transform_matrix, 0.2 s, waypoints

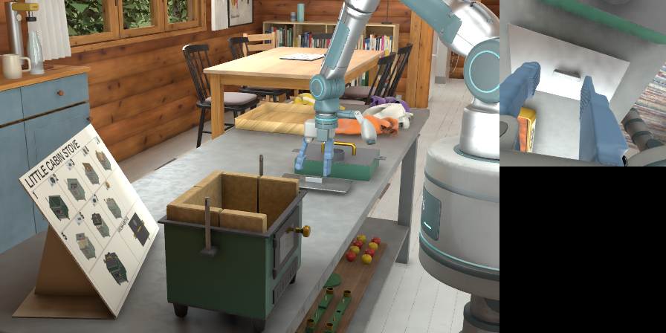R 359 -462 50, 0 0 -100, -96 30 0, 66. Base. Camera 479 1291 590, 5 -96 -29, -100 -5 0
matrix: -0.297 -0.955 -0.001 0.359 -0.955 0.297 -0.005 -0.462 0.005 -0.001 -1.000 0.050; gripper: 0.066
base: 0.000 0.000 0.000

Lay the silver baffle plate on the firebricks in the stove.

matrix: -0.300 -0.954 0.000 0.359 -0.954 0.300 -0.001 -0.462 0.001 -0.001 -1.000 0.035
